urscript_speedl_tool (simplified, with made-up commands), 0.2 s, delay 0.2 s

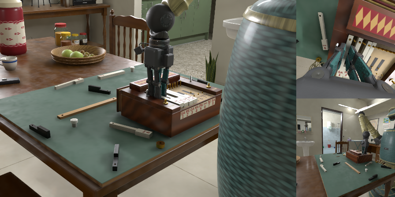R 40 378 1036, 0 100 0, 69 0 72, 12. Base. Camera 508, 1 36 93, 100 -3 0

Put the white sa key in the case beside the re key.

speedl(in_tool([0.000, 0.000, 0.000, 0.00, 0.00, 0.00]), a=5)
rq_move(192)
set_base([0.000, 0.000, 0.00])
